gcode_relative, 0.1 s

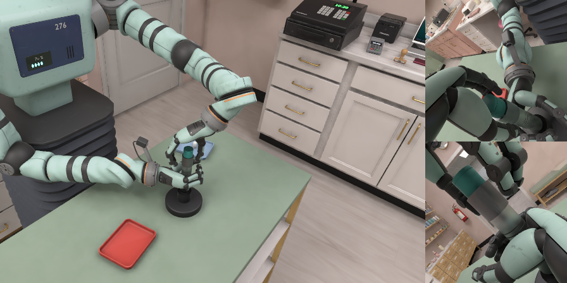R 547 86 103, 34 94 0, 94 -34 0, 11, tips 12 9 105, 16 30 92, 4 33 89. L 531 36 159, 0 0 -100, 57 82 0, 46, tips 13 -11 105, 20 -69 106, 6 -69 105. Base. Camera 887 -429 664, -42 68 -61, 80 59 10

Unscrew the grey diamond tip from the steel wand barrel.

T1 G91 G1 X0.0 Y0.0 Z0.0 A0.0 B0.0 C0.0 S3.1
T1 M100 (index) -0.6 -1.3 -2.5
T1 M100 (middle) -0.1 -2.0 -6.0
T2 G91 G1 X0.0 Y0.0 Z0.0 A0.0 B0.0 C0.0 S46.2
